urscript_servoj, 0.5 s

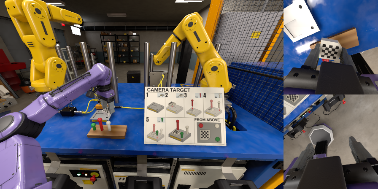R joints 170 30 35 77 21 -140 77, 430 -270 1196, 0 0 -100, 1 -100 0, 94. L joints 138 67 67 91 -14 -145 71, 465 404 1037, 0 -1 -100, -19 -98 1, 53. Torso joints 606. Base. Camera 134 39 1354, 82 38 -44, 42 -91 0
servoj([2.9629, 0.5300, 0.6157, 1.3464, 0.3737, -2.4445, 1.3399]) # right
rq_move(0) # right
servoj([2.4006, 1.1711, 1.1745, 1.5832, -0.2382, -2.5284, 1.2314]) # left
rq_move(111) # left
set_torso([0.606])
set_base([0.000, 0.000, 0.0000])

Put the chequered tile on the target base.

servoj([2.9632, 0.5294, 0.6150, 1.3451, 0.3756, -2.4464, 1.3403]) # right
servoj([2.3407, 1.1786, 1.2172, 1.4130, -0.2780, -2.6034, 0.6970]) # left
rq_move(138) # left
set_base([0.000, 0.000, -0.0001])
